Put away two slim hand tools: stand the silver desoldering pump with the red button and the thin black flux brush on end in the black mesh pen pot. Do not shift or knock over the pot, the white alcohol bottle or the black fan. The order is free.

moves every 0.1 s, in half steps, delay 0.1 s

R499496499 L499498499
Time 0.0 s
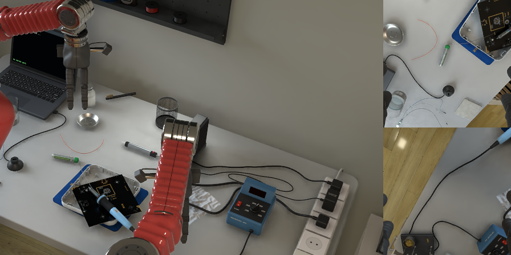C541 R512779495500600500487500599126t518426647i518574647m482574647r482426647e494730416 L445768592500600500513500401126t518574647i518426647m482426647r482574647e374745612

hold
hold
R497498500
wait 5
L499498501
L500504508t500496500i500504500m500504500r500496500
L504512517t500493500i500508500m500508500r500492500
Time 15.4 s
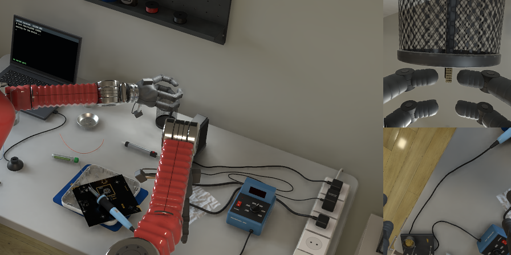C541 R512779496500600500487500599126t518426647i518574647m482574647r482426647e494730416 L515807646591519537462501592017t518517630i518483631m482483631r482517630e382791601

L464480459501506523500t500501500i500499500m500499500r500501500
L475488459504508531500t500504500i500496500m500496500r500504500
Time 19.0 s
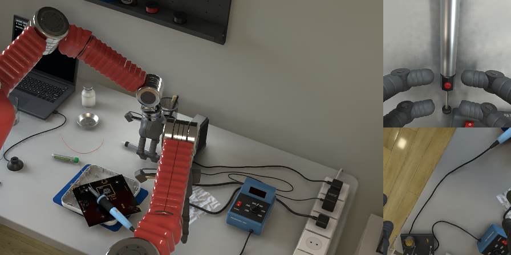C541 R512779495500600500487500599126t518426647i518574647m482574647r482426647e494730416 L501836603512599494541500591024t518520630i518480631m482480631r482521630e423735608

Li500505500m500505500r500495500
Lt500498500i500505500m500505500r500495500
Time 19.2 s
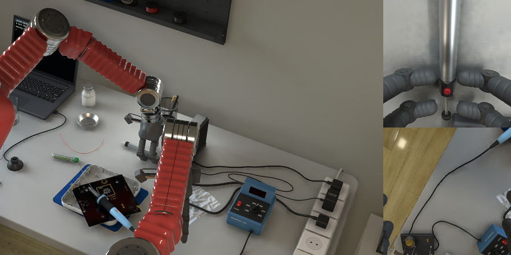C541 R512779495500600500487500599126t518426647i518574647m482574647r482426647e494730416 L501838603513599494541500591016t518515630i518483631m482483631r482517630e423735607

Lt500498500i500505500m500505500r500495500
Lt500502500i500500499m500505500r500495500
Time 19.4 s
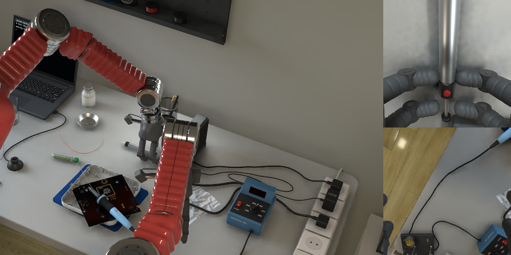C541 R512779495500600500487500599126t518426647i518574647m482574647r482426647e494730416 L501838603513599494541500591013t518515631i518485631m482486631r482515630e423735607

L499498499i500499499m500505500r500495500
Lm500505500r500495500
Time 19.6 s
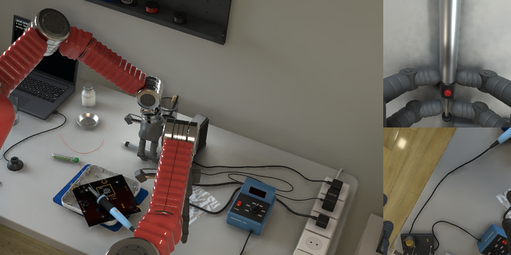C541 R512779495500600500487500599126t518426647i518574647m482574647r482426647e494730416 L501838603513599494541500591013t518515631i518486631m482489631r482512630e423735607

Lm500505500r500495500
Lt500499500m500502500r500498500
